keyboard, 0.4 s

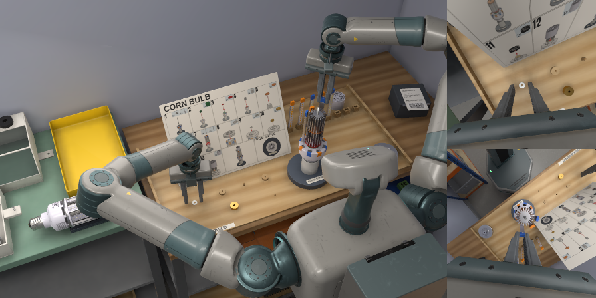R 285 1152 1199, 0 100 1, -93 0 38, 13. L -132 1432 1025, 0 100 0, 99 0 11, 37. Base. Camera 1468, -2 76 65, 100 2 0

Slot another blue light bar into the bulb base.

R> a1 f6 s1 x5
